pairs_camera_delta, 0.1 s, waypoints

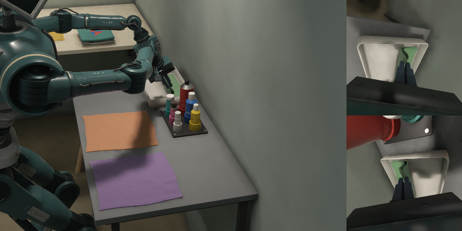R -20 -125 1939, 37 57 74, -86 50 4, 3. L -70 -224 2113, 47 82 32, 87 -49 -4, 3. Base. Camera 947, 2 -86 -50

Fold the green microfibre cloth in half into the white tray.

R: position x=-30 y=+29 z=+8 rotation rx=-1.2 ry=-2.4 rz=+3.9 grip=-1 | L: position x=-32 y=+27 z=+8 rotation rx=-1.3 ry=-2.3 rz=+3.8 grip=+1 | base forward=+0 left=+0 turn_left=+0.0
